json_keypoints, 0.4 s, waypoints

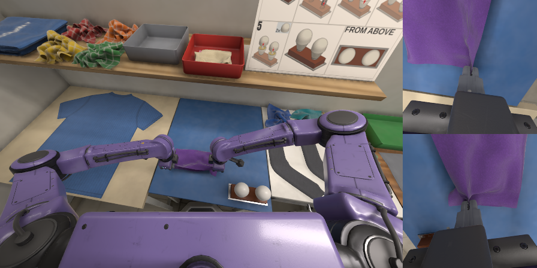R 344 -79 31, 0 -1 -100, 99 -13 0, 2. L 354 153 30, 0 0 -100, -99 13 0, 2. Base. Head 0 57. Camera 120 0 694, 54 0 -84, 0 -100 0
{"right": {"points": [344.0, -78.2, 150.7, 332.9, -77.6, 30.7, 354.8, -80.4, 30.7]}, "left": {"points": [354.7, 152.5, 150.0, 343.3, 154.1, 30.1, 364.9, 151.3, 30.0]}, "base": [0.0, 0.0, 0.000], "head": [0.000, 1.001]}

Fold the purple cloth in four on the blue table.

{"right": {"points": [340.7, -78.7, 147.4, 303.2, -74.8, 27.5, 377.7, -84.3, 27.4]}, "left": {"points": [357.7, 154.4, 147.3, 319.9, 159.4, 27.5, 394.3, 149.9, 27.1]}, "head": [0.002, 1.002]}
